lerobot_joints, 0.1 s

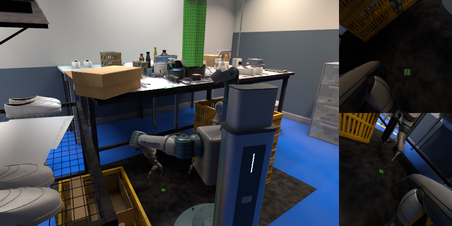R joints 115 -14 11 115 -34 42 -17, 422 -18 169, 1 1 -100, 71 70 1, 93, tips 15 -10 122, 24 103 119, 6 105 123, -8 32 78, -18 32 70. L joints 82 47 57 75 -56 -46 -37, 527 272 131, -15 32 -93, -39 85 36, 65, tips 15 10 122, 16 -103 119, 7 -36 87, -8 -32 78, -18 -32 70. Torso joints 250. Camera -800 504 1083, 92 -23 -32, -24 -97 1
{"right_j1.pos": 115.4, "right_j2.pos": -13.6, "right_j3.pos": 10.7, "right_j4.pos": 114.6, "right_j5.pos": -34.1, "right_j6.pos": 41.7, "right_j7.pos": -16.6, "right_grip.pos": 100, "right_thumb_x.pos": 15.0, "right_thumb_y.pos": -9.7, "right_thumb_z.pos": 121.8, "right_index_x.pos": 23.6, "right_index_y.pos": 103.4, "right_index_z.pos": 119.2, "right_middle_x.pos": 6.4, "right_middle_y.pos": 105.3, "right_middle_z.pos": 122.9, "right_ring_x.pos": -8.4, "right_ring_y.pos": 31.7, "right_ring_z.pos": 78.0, "right_little_x.pos": -18.4, "right_little_y.pos": 32.3, "right_little_z.pos": 70.4, "left_j1.pos": 82.2, "left_j2.pos": 46.7, "left_j3.pos": 56.6, "left_j4.pos": 74.6, "left_j5.pos": -56.4, "left_j6.pos": -45.8, "left_j7.pos": -37.2, "left_grip.pos": 70, "left_thumb_x.pos": 14.8, "left_thumb_y.pos": 10.2, "left_thumb_z.pos": 121.9, "left_index_x.pos": 15.9, "left_index_y.pos": -103.0, "left_index_z.pos": 118.7, "left_middle_x.pos": 6.6, "left_middle_y.pos": -36.5, "left_middle_z.pos": 87.0, "left_ring_x.pos": -8.3, "left_ring_y.pos": -31.7, "left_ring_z.pos": 78.2, "left_little_x.pos": -18.3, "left_little_y.pos": -32.0, "left_little_z.pos": 70.3, "t1.pos": 249.6}

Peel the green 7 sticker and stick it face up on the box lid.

{"right_j1.pos": 115.6, "right_j2.pos": -13.6, "right_j3.pos": 10.8, "right_j4.pos": 114.8, "right_j5.pos": -34.1, "right_j6.pos": 41.6, "right_j7.pos": -16.6, "right_grip.pos": 100, "right_thumb_x.pos": 14.8, "right_thumb_y.pos": -10.3, "right_thumb_z.pos": 121.5, "right_index_x.pos": 23.6, "right_index_y.pos": 103.5, "right_index_z.pos": 119.0, "right_middle_x.pos": 6.4, "right_middle_y.pos": 105.5, "right_middle_z.pos": 122.8, "right_ring_x.pos": -8.5, "right_ring_y.pos": 31.1, "right_ring_z.pos": 77.1, "right_little_x.pos": -18.2, "right_little_y.pos": 32.0, "right_little_z.pos": 70.8, "left_j1.pos": 82.5, "left_j2.pos": 46.8, "left_j3.pos": 56.5, "left_j4.pos": 74.8, "left_j5.pos": -56.3, "left_j6.pos": -45.8, "left_j7.pos": -37.2, "left_grip.pos": 70, "left_thumb_x.pos": 14.9, "left_thumb_y.pos": 10.2, "left_thumb_z.pos": 121.9, "left_index_x.pos": 15.9, "left_index_y.pos": -103.1, "left_index_z.pos": 118.9, "left_middle_x.pos": 6.6, "left_middle_y.pos": -36.4, "left_middle_z.pos": 87.0, "left_ring_x.pos": -8.3, "left_ring_y.pos": -31.7, "left_ring_z.pos": 78.1, "left_little_x.pos": -17.7, "left_little_y.pos": -31.5, "left_little_z.pos": 70.0, "t1.pos": 246.2}
